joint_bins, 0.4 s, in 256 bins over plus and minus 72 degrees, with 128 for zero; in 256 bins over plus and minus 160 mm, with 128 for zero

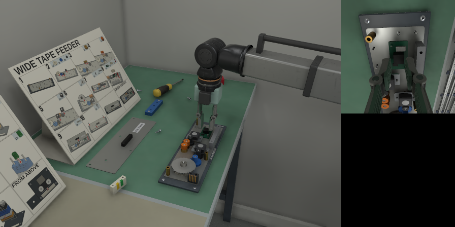R joints 11 92 134 137 0 -92 79, 767 -141 47, 0 0 -100, -100 1 0, 22. Torso joints 580. Base. Camera 578 673 561, 30 -81 -50, -94 -35 0

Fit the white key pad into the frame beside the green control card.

117 129 138 138 128 127 145 58 128 128 128 128
